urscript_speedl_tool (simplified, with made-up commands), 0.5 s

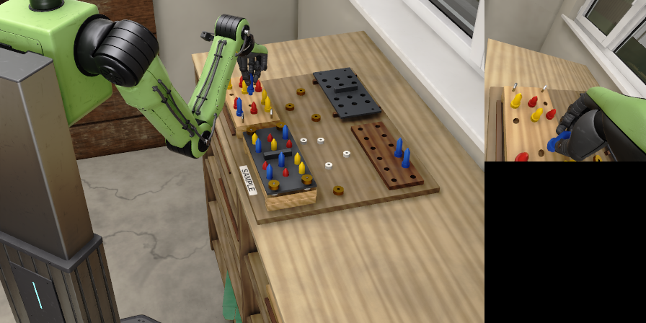R -10 914 1584, 0 100 -1, 51 1 86, 6, tips 16 37 125, 24 58 125, 7 57 126, -10 41 61. Base. Camera 1060, -2 60 80, 100 4 0

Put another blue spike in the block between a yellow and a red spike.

speedl(in_tool([0.002, 0.000, 0.050, 0.00, 0.00, -0.01]), a=5)
rq_move(255)
set_thumb([0.000, 0.000, 0.000])
set_index([0.000, 0.000, 0.000])
set_middle([0.000, 0.000, 0.000])
set_ring([0.000, 0.000, 0.000])
set_base([0.000, 0.000, 0.000])
